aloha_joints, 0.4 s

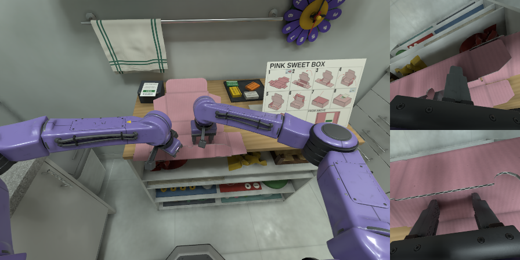R joints 83 24 88 86 -74 -96 90, 556 -58 867, 15 1 -99, -4 100 0, 60. L joints 100 37 74 115 -78 -79 66, 474 62 909, 26 -13 -96, 59 81 5, 0. Torso joints 728. Base. Camera 124 -3 1441, 65 -4 -76, -5 -100 0
[1.744, 0.646, 1.289, 1.999, -1.359, -1.385, 1.156, 0.00, 1.447, 0.426, 1.529, 1.494, -1.300, -1.670, 1.563, 0.63, 0.728, 0.000, 0.000, 0.000]

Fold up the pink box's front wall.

[1.691, 0.658, 1.324, 1.896, -1.309, -1.324, 0.901, 0.00, 1.426, 0.424, 1.523, 1.479, -1.316, -1.653, 1.536, 0.64, 0.727, 0.000, 0.000, 0.000]
